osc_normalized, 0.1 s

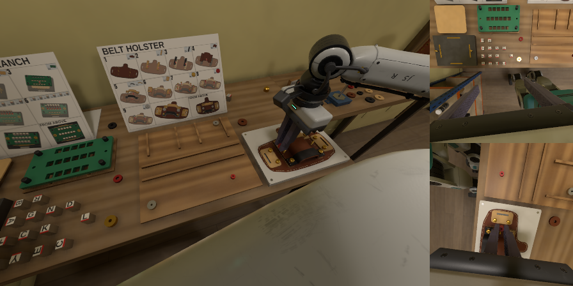R 323 -350 82, 0 0 -100, 99 -13 0, 14. L 300 309 314, 0 0 -100, 0 -100 0, 128. Base. Head -25 52. Camera 138 -33 474, 56 -26 -79, -43 -90 0

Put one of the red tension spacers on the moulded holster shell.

[-0.007, -0.044, -0.041, 0.000, 0.000, 0.000, 1.00, 0.000, 0.000, 0.000, 0.000, 0.000, 0.000, -1.00, 0.000, 0.000, 0.000, 0.000, 0.000]
